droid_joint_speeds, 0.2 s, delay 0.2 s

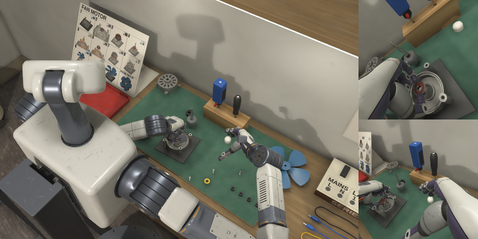R joints 16 65 -29 112 101 -44 11, 457 -201 983, -24 66 -71, 94 34 0, 96, tips 15 -12 123, 21 106 124, 4 106 125, -13 107 122, -28 104 102. L joints 13 9 -49 112 -14 -92 52, 444 10 856, 0 -1 -100, -100 -7 0, 14, tips 17 -26 107, 18 -66 109, 6 -45 63, -10 -43 56, -22 -42 51. Torso joints 766. Base. Camera -198 -523 2085, 47 38 -80, 60 -80 -2

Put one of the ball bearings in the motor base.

[0.00, 0.00, 0.00, 0.00, 0.00, 0.00, 0.00, 0.00, 0.000, 0.000, 0.000, 0.000, 0.000, 0.000, 0.000, 0.000, 0.000, 0.000, 0.000, 0.000, 0.000, 0.000, 0.000, -0.05, 0.03, 0.00, -0.06, -0.01, 0.13, 0.04, 1.00, 0.000, 0.000, 0.000, 0.000, 0.000, 0.000, 0.000, 0.000, 0.000, 0.000, 0.000, 0.000, 0.000, 0.000, 0.000, 0.000, 0.000, 0.000, 0.00]
